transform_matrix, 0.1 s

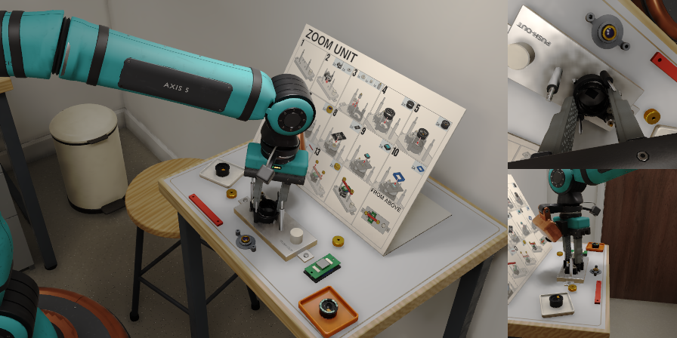R 518 -311 50, -9 10 -99, -65 74 13, 35. Camera -96 -921 814, 54 57 -62, 72 -69 -1
matrix: -0.750 -0.655 -0.090 0.518 -0.661 0.744 0.099 -0.311 0.002 0.134 -0.991 0.050; gripper: 0.035

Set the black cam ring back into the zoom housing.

matrix: -0.751 -0.660 -0.028 0.516 -0.661 0.750 0.027 -0.310 0.003 0.039 -0.999 0.048; gripper: 0.000
